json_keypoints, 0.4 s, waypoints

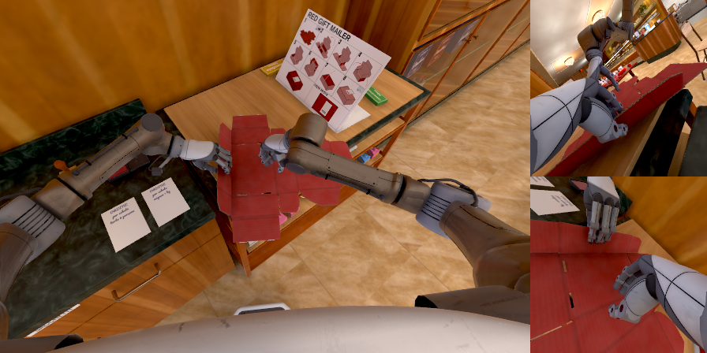R 593 -81 68, -5 -4 -100, 76 65 -7, 30, tips 15 27 134, 25 75 136, 7 72 136, -11 74 131. L 596 87 61, -1 -44 -90, 12 89 -44, 14, tips 16 -35 134, 25 -65 135, 7 -64 135, -11 -64 131. Base. Head -6 56. Camera 127 -7 711, 55 -5 -83, -10 -100 0
{"right": {"points": [598.8, -76.0, 187.8, 573.6, -97.5, 69.8, 611.8, -64.7, 66.4], "thumb": [14.7, 27.1, 134.2], "index": [24.6, 75.2, 135.5], "middle": [6.6, 72.4, 135.9], "ring": [-11.2, 74.5, 131.3]}, "left": {"points": [596.7, 140.2, 168.1, 598.0, 101.9, 53.2, 594.1, 72.1, 67.9], "thumb": [16.0, -35.1, 134.0], "index": [24.6, -65.3, 135.3], "middle": [6.6, -64.2, 135.2], "ring": [-11.2, -64.1, 131.3]}, "base": [0.0, 0.0, 0.000], "head": [-0.097, 0.979]}

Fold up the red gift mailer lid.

{"right": {"points": [599.6, -75.4, 192.6, 574.1, -97.0, 74.6, 612.0, -64.4, 71.1], "thumb": [14.3, 26.4, 134.0], "index": [24.5, 74.6, 135.4], "middle": [6.6, 73.6, 135.6]}, "left": {"points": [597.0, 140.9, 167.0, 597.6, 97.1, 54.7, 595.1, 78.1, 64.1], "thumb": [17.3, -40.0, 134.0], "index": [24.7, -57.6, 135.4], "middle": [6.6, -56.0, 135.3], "ring": [-11.2, -55.8, 131.4]}, "base": [0.0, 0.1, 0.000]}
